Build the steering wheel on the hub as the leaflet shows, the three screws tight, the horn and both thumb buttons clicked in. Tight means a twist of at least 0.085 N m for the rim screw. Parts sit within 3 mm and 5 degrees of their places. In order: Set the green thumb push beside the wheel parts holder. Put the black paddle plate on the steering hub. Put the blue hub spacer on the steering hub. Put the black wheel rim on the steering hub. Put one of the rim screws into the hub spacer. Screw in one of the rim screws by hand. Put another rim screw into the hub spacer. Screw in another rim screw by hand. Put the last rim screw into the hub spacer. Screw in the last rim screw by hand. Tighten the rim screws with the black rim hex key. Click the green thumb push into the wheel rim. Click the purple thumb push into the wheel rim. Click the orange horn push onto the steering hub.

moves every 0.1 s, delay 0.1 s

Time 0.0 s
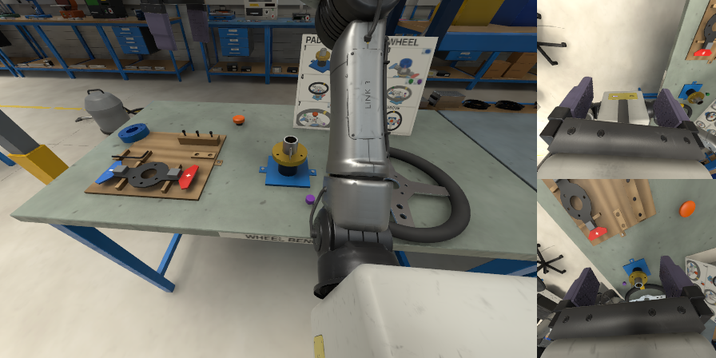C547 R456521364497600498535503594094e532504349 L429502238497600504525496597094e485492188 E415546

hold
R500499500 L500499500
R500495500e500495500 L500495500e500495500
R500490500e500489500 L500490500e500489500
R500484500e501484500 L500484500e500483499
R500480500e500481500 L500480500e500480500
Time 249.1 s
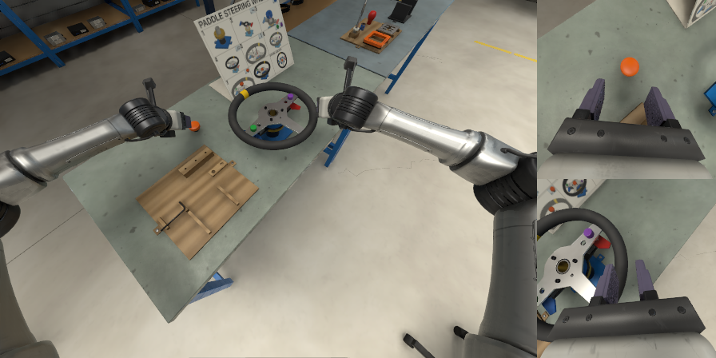C563 R546604366492563577599500511029e614573280 L422620367498574567600500504062e375573271 E500563

R538498455493497499500 L503520536502494500500
R538496455493496499500 L502519526502496500500
R538497455494496499500 L501520514
R537497455494497500500 L500519505500499501500
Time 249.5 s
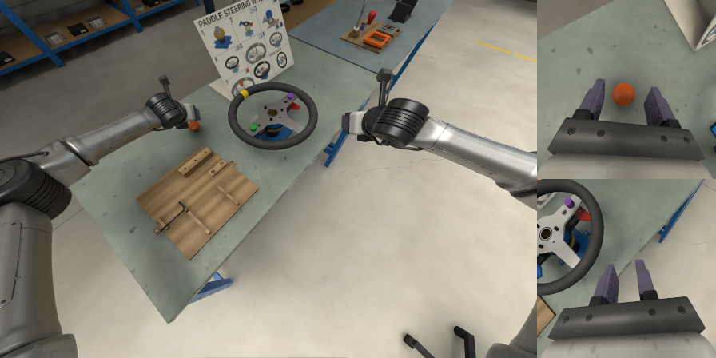C563 R562601347489569571599499516029e631569264 L423628383492573568599500512062e388578281 E500563

R535497457494497500500 L500512500
R532497461494497499500e523494456
R526497470496498499500
R518498479497498499500
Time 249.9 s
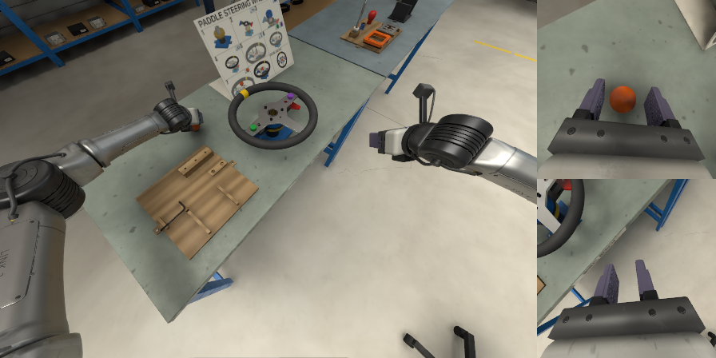C563 R576600330487575565598500520029e643568245 L424633384491573567599500513062e390581283 E500563

R509500488
hold
R501500500
hold
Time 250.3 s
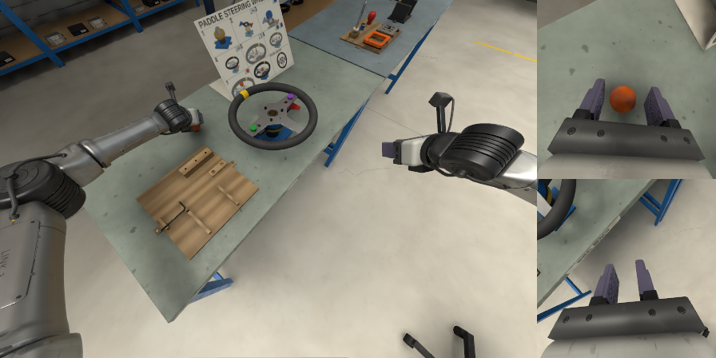C563 R581600324486577563598500522029e646568238 L424634384491573567599500513062e390581283 E500563

hold
R500500500
hold
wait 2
L500502500
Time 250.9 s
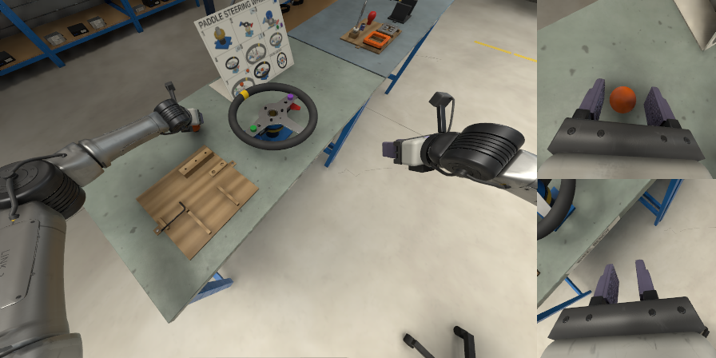C563 R581600324486577563598500522029e646568238 L424634384491573567599500513062e390581282 E500563

L499505501500500499500
L499510501
L499513501
L500510500
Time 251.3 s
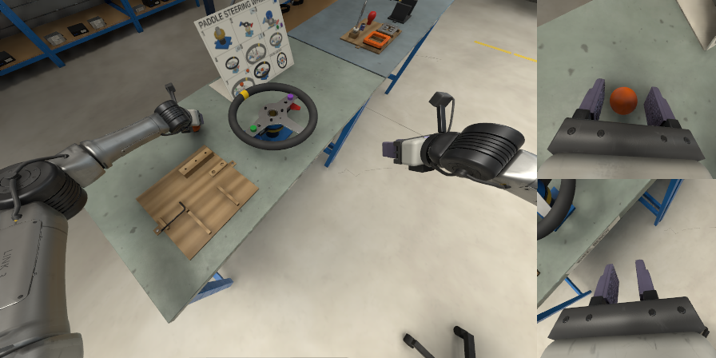C563 R581600324486577563598500522029e646568238 L423636384491573567599500513062e390582283 E500563

hold
hold
L500499500500500500460
L500500500500500500460
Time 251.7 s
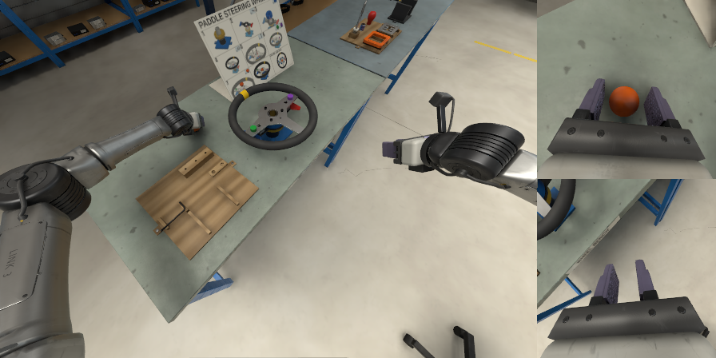C563 R581600324486577563598500522029e646568238 L423638384492573567599499513062e391584283 E500563

L500500500500500500460
hold
L500500500500500500460
L500500500500500500460
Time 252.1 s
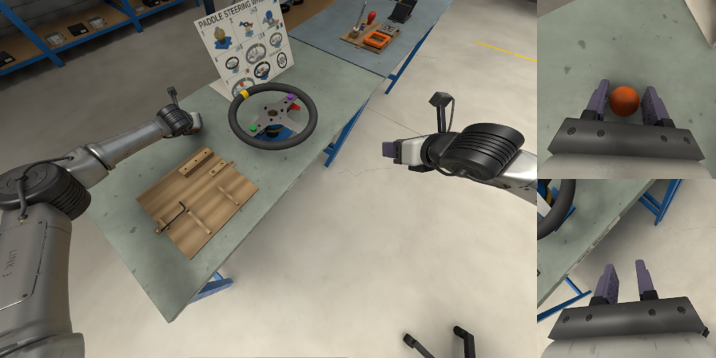C563 R581600324486577563598500522029e646568238 L423638384492573567599499513046e391584283 E500563

L500500500500500500490
L500500500500500500490
L500500500500500500490
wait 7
L500491500
L501482500
L505476500
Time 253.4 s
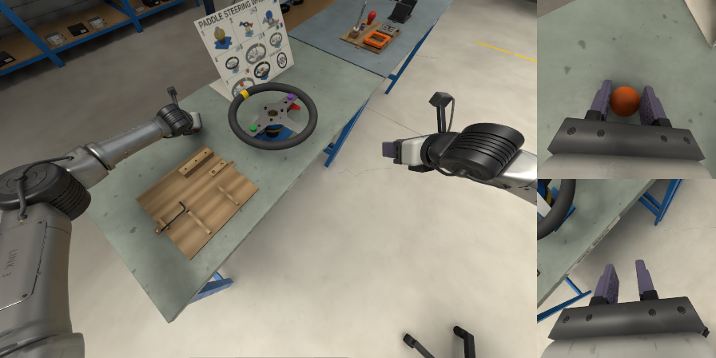C563 R581600324486577563598500522029e646568238 L423637384492573567599500513044e390583283 E500563

L510477500500501500500
L521475499500502500500
L531474498500502500500e509485507
L539470498500503500500e513483509
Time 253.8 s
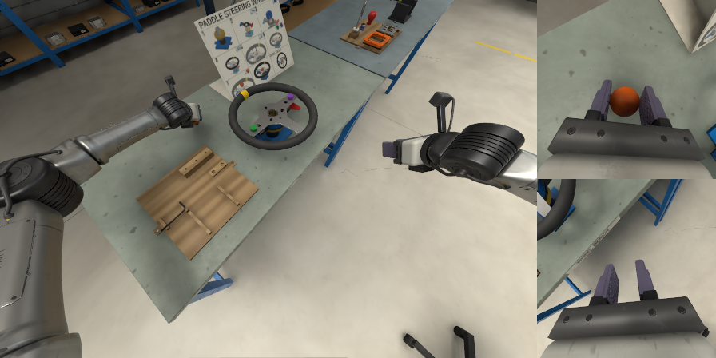C563 R581600324486577563598500522029e646568238 L428627384492573568599500512044e390579283 E500563

L542468498500503500500e515483509
L544467497500503500500e518483511
L544468497500504500500
L545469497500504500500
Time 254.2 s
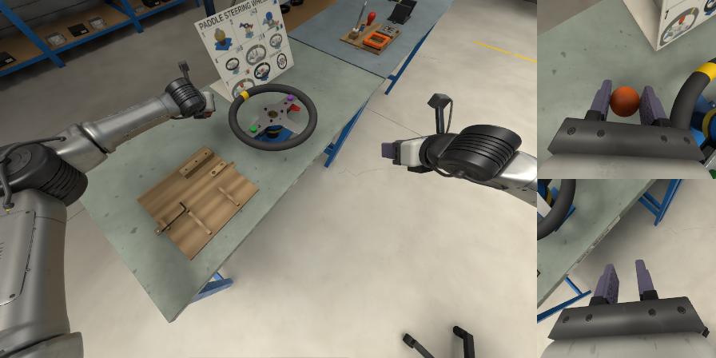C563 R581601324486577563598500522029e646568238 L445615383495573568600499508044e397572287 E500563

L547471497500504500500
L551480497500504500500
L553488497500504500500
L554497496500504500500
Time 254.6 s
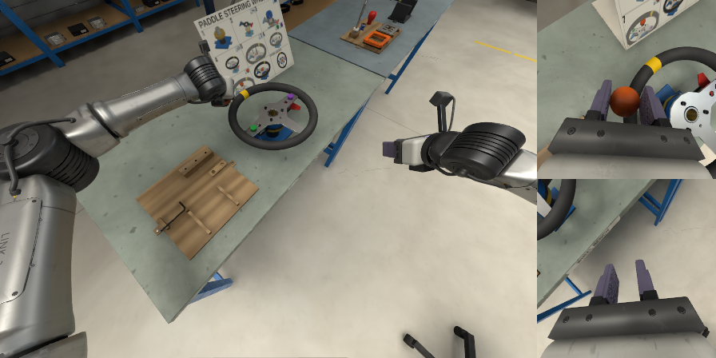C563 R581600324486577563598500522029e646568238 L464603381499573568600500502044e407566292 E500563

L555502496500504500500e537498510
L555506497500504500500
L553506497500504500500
L547508496500503500500
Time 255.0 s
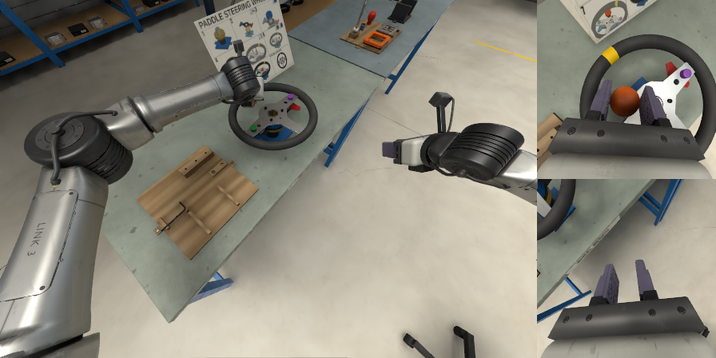C563 R581600324486577563598500522029e646568238 L487603380503573568600500496044e423566297 E500563

L538509497500502500500
L522514498500502500500
L509516499
L501511500
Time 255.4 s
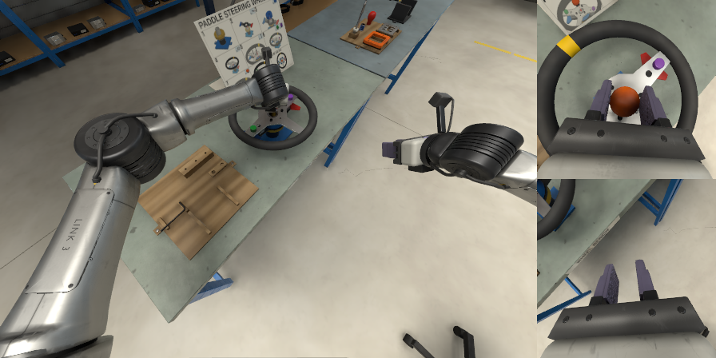C563 R581600324486577563598500522029e646568238 L503607379505574568600500492044e436569298 E500563

hold
L500500500
hold
hold
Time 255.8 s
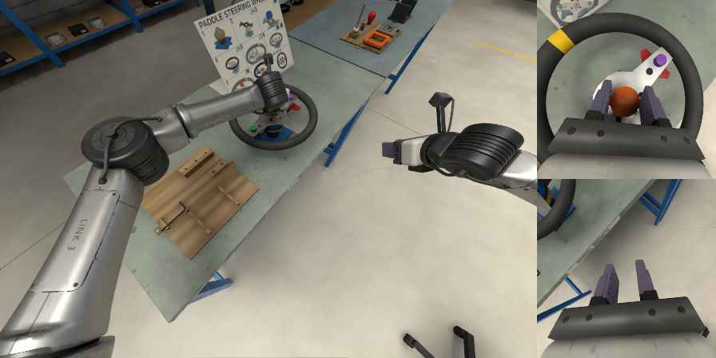C563 R581600324486577563598500522029e646568238 L504610379506573568600500492044e436571298 E500563

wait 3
L500501501
L499502501
L499504501
L500505500
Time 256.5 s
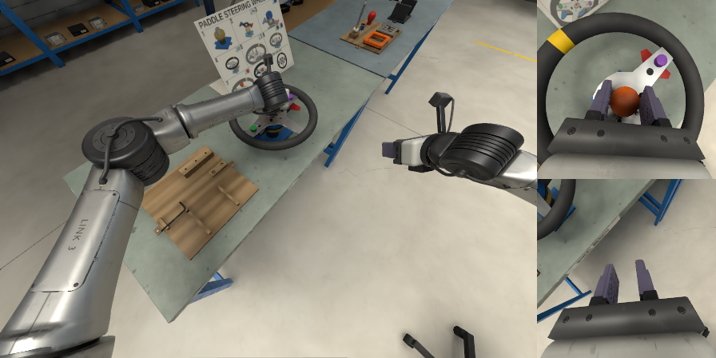C563 R581600324486577563598500522029e646568238 L503611379506573568600500492044e436571298 E500563

L500506500
L500506500
L500506500
L500506501
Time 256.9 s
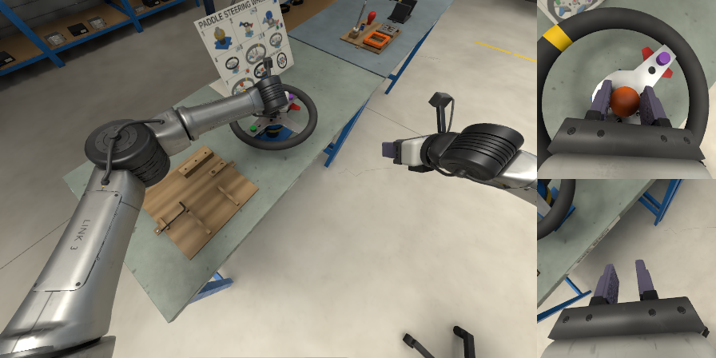C563 R581600324486577563598500522029e646568238 L503613379506573568600500492044e436572298 E500563

L500506501
L500506500
L500506500
L499508500
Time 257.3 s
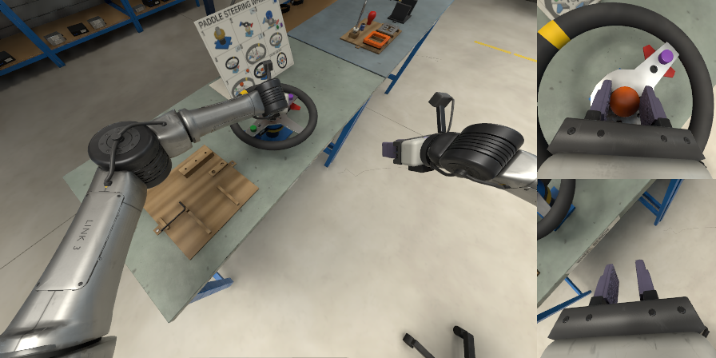C563 R581600324486577563598500522029e646568238 L503615379506573568600500492044e436573298 E500563

L499511500
L499513500
L499515500
L500500500
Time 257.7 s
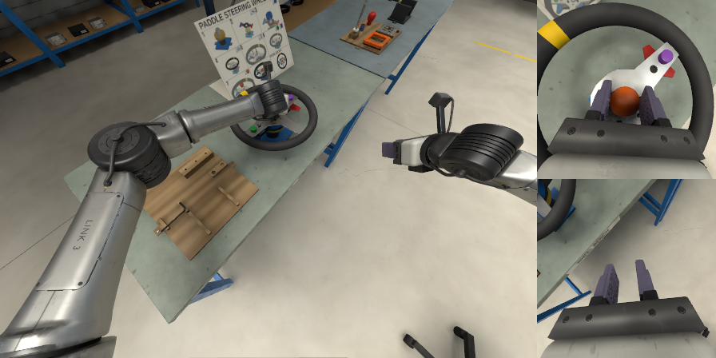C563 R581600324486577563598500522029e646568238 L504615379506573568600499492044e436574298 E500563

hold
hold
hold
hold
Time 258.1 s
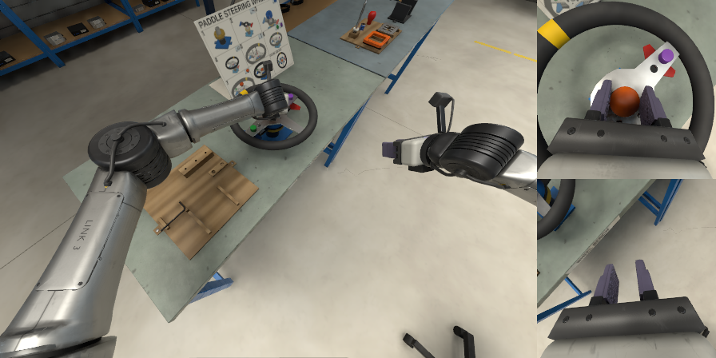C563 R581600324486577563598500522029e646568238 L503615379506573568600500492044e436573298 E500563

hold
L500500501
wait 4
L500500501500500500510
L500500501500500500509
hold
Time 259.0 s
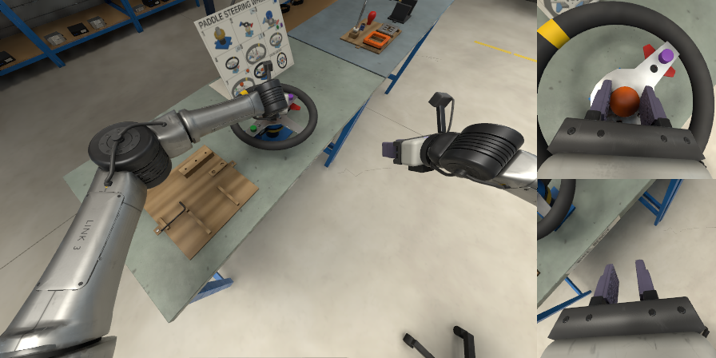C563 R581600324486577563598500522029e646568238 L503615379506573568600499492044e436573298 E500563

R500500501
L500500500
hold
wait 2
L500490500
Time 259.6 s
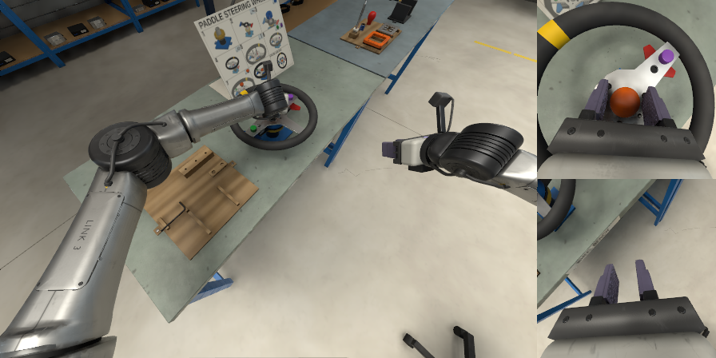C563 R581600324486577563598500522029e646568238 L503615379506573568600500492053e436573298 E500563

L498481499
L489479493
L477484486
L464490478500501500500
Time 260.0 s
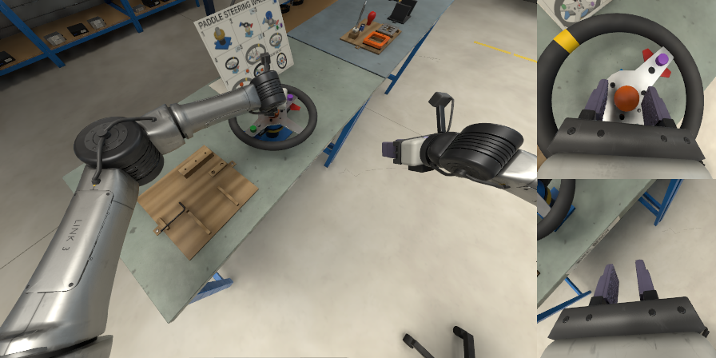C563 R581600324486577563598500522029e646568238 L500608377506573568600499492053e433570298 E500563

L457495473499502501500
L453497470499502501500
L453497469499502500500e445494482
L453497470499502500500e446493478
